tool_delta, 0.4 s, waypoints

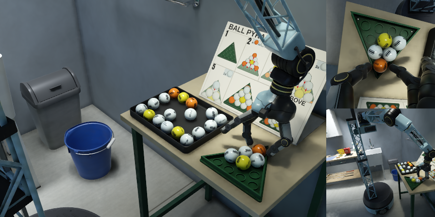R 271 684 809, -20 97 -10, -74 -9 66, 46, tips 0 -36 176, 30 111 168, 0 33 178, -30 113 166. Camera 736, -2 56 83, 100 3 0

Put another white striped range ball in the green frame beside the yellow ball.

R509525464499498501501t500499500i500513489m500500500r500511491
